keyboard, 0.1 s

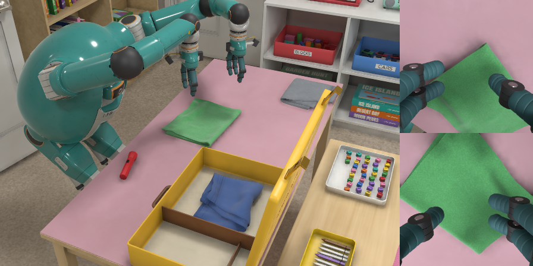R -45 818 1438, 0 100 -1, -27 1 96, 44, tips 0 -31 145, 12 30 147, -12 30 146. L 124 825 1544, 0 100 0, 32 0 -95, 44, tips 0 31 145, 12 -30 147, -12 -30 147. Base. Camera 978, -1 58 82, 100 1 0

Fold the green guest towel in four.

R> d2 f3 w10 e3 L> d1 f4 s3 e3
